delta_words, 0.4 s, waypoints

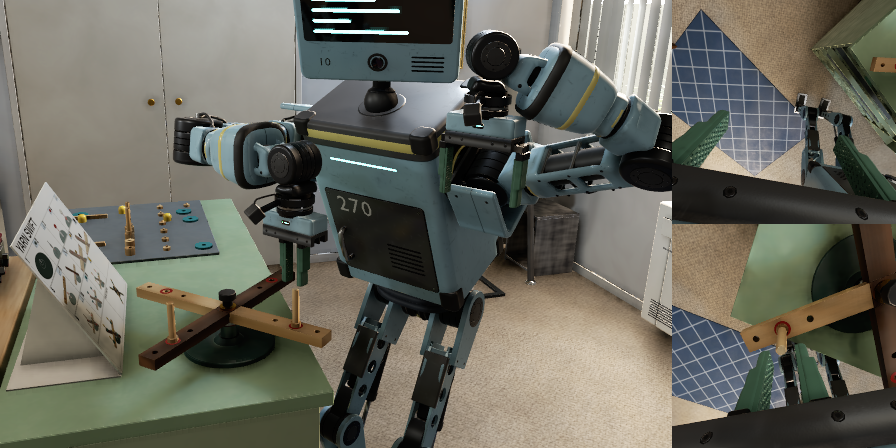R -68 462 1098, -1 100 -1, -80 0 60, 24. L 228 275 1001, -1 100 0, -78 -1 63, 110. Base. Camera 643, 0 31 95, 100 -1 0

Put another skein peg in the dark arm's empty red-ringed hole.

R left 94 up 3 away 122 tipaway 0 L right 0
